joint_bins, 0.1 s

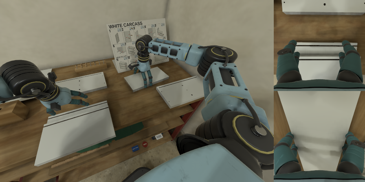R joints 97 62 -98 85 -87 89 -150, 517 -370 15, 0 0 -100, 99 -12 0, 112, tips 19 -70 128, 19 72 127, -19 72 127, -19 -70 128. L joints 123 24 -116 105 -83 62 -26, 500 37 76, 36 -9 -93, -24 -97 0, 112, tips 19 66 131, 19 -66 131, -19 -66 131, -19 66 131. Torso joints 577. Base. Head -35 46. Camera 118 -47 438, 57 -40 -72, -57 -82 0

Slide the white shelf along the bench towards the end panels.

129 125 127 132 129 127 131 252 128 128 128 128 128 128 128 128 128 128 128 128 128 128 128 128 128 128 128 255 128 128 128 128 128 128 128 128 128 128 128 128 128 128 128 128 128 128
